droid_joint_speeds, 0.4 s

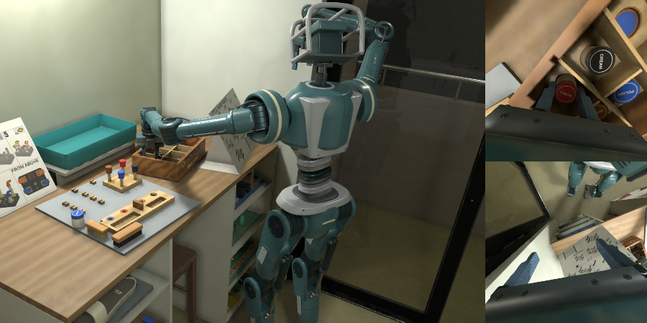R joints -21 142 61 103 -37 98 -145, 329 -172 472, 0 1 -100, -34 94 0, 110. L joints 64 50 -69 62 -105 83 -9, 543 420 49, 0 0 -100, -32 -95 0, 39. Torso joints 491. Base. Camera -1042 1043 869, 74 -51 -43, -54 -84 7

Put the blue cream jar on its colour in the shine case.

[0.00, 0.00, 0.00, 0.00, 0.00, 0.00, 0.00, 0.00, 0.00, 0.00, 0.00, 0.01, 0.00, 0.01, 0.01, 0.51, 0.000, 0.000, 0.000, 0.000]
